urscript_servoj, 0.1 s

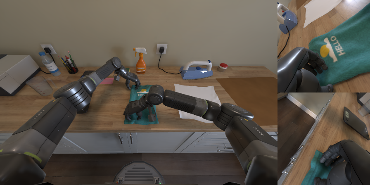R joints 58 28 -76 106 72 -60 -17, 360 29 939, 0 0 -100, 4 100 0, 33, tips 15 22 125, 21 70 125, 4 71 125, -13 71 121, -28 73 109. L joints 72 8 -70 33 100 -69 -70, 602 42 942, -1 0 -100, -9 100 0, 33, tips 15 -23 124, 21 -71 125, 4 -71 125, -13 -72 122, -28 -73 109. Torso joints 390. Base. Head 0 48. Camera 72 0 1481, 67 0 -74, 0 -100 0
servoj([1.0055, 0.4889, -1.3229, 1.8529, 1.2607, -1.0446, -0.2917]) # right
rq_move(167) # right
set_thumb([0.015, 0.022, 0.125]) # right
set_index([0.021, 0.070, 0.125]) # right
set_middle([0.004, 0.071, 0.125]) # right
set_ring([-0.013, 0.071, 0.121]) # right
set_little([-0.028, 0.073, 0.109]) # right
servoj([1.2542, 0.1368, -1.2131, 0.5763, 1.7522, -1.2016, -1.2209]) # left
rq_move(166) # left
set_thumb([0.015, -0.023, 0.124]) # left
set_index([0.021, -0.071, 0.125]) # left
set_middle([0.004, -0.071, 0.125]) # left
set_ring([-0.013, -0.072, 0.122]) # left
set_little([-0.028, -0.073, 0.109]) # left
set_torso([0.390])
set_base([0.000, 0.000, 0.0000])
set_head([-0.0014, 0.8355])

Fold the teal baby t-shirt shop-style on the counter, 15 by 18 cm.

servoj([0.9858, 0.5021, -1.3291, 1.8447, 1.2554, -1.0260, -0.3144]) # right
set_thumb([0.015, 0.023, 0.125]) # right
set_middle([0.004, 0.070, 0.125]) # right
set_ring([-0.013, 0.071, 0.122]) # right
set_little([-0.027, 0.074, 0.109]) # right
servoj([1.2408, 0.1076, -1.2057, 0.5192, 1.7501, -1.1910, -1.2614]) # left
set_middle([0.004, -0.072, 0.125]) # left
set_base([0.000, 0.000, 0.0001])
set_head([-0.0044, 0.8336])
